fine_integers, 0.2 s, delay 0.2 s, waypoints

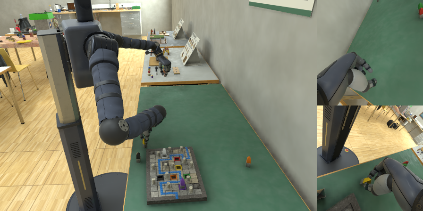R 217 -204 45, 0 0 -100, -25 97 0, 3, tips 15 34 125, 16 60 126, 6 44 74, -10 41 66, -22 39 59. L 601 399 143, 0 0 -100, -37 93 0, 8, tips 15 -30 124, 15 -64 126, 6 -43 74, -10 -40 66, -21 -39 60. Base. Camera -73 -1124 732, 33 82 -46, 92 -39 -3
21660,-20420,4481,3988,-31155,-13,255,1484,3400,12492,1559,5952,12554,617,4358,7397,-995,4055,6571,-2167,3943,5936,60068,39924,14278,5871,-30852,70,815,1527,-3034,12409,1530,-6363,12569,621,-4335,7417,-996,-4034,6628,-2150,-3878,5983,0,0,0

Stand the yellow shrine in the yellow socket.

21654,-20420,4456,3986,-31150,-11,0,1675,5274,11814,1859,4406,11959,618,4352,7094,-995,4055,6274,-2068,3943,5738,60006,39900,14254,5666,-30882,-36,820,1536,-3022,12411,1516,-6345,12563,611,-4338,7376,-999,-4039,6631,-2126,-3872,5986,23,-15,-2
